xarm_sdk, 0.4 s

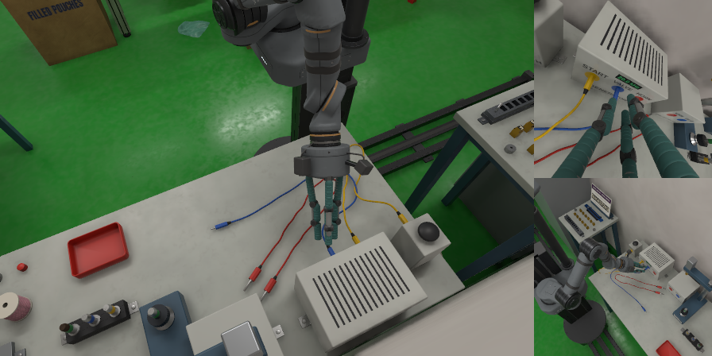R 218 578 106, 27 68 -68, 25 63 73, 25. Base. Camera 425 791 815, -18 -49 -86, -92 40 -4
arm.set_servo_cartesian([218.2, 577.8, 106.1, 132.9, 0.2, 158.5])
arm.set_gripper_position(168)
base.move(0.0, 0.0, 0.0)

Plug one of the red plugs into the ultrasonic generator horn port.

arm.set_servo_cartesian([273.5, 582.8, 101.7, 132.0, 0.5, 141.7])
arm.set_gripper_position(439)
base.move(0.1, 0.0, 0.0)
